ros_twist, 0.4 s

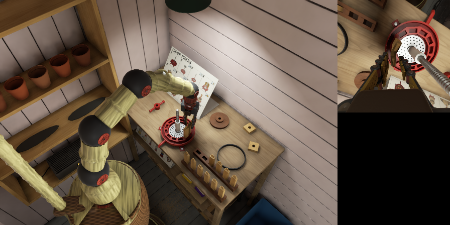R 415 -454 142, -1 1 -100, 43 90 1, 28. Base. Camera -498 -314 1442, 61 -2 -79, -9 -99 -5

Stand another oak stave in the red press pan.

twist: {linear: {x: 0.001, y: -0.002, z: 0.068}, angular: {x: 0.00, y: 0.00, z: 0.00}}
gripper: {position: 0.028}
cmd_vel: {linear: {x: 0.000, y: 0.000}, angular: {z: 0.000}}
